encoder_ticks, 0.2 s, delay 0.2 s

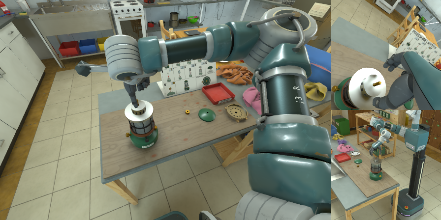R joints 113 36 -99 118 -109 90 -83, 508 -52 298, 1 -1 -100, 97 -26 1, 71, tips 15 4 125, 24 90 126, 6 90 125, -10 40 66, -21 39 59. Torso joints 706. Base. Head -20 48. Camera 128 -29 626, 63 -23 -74, -34 -94 0
3330,2454,917,3396,804,3071,1106,71,15,4,125,24,90,126,6,90,125,-10,40,66,-21,39,59,706,0,0,2048,1821,2593

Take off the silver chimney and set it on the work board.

3305,2458,902,3407,771,3054,1118,71,15,3,125,24,89,126,6,90,125,-10,40,67,-21,39,59,706,0,0,2048,1822,2593
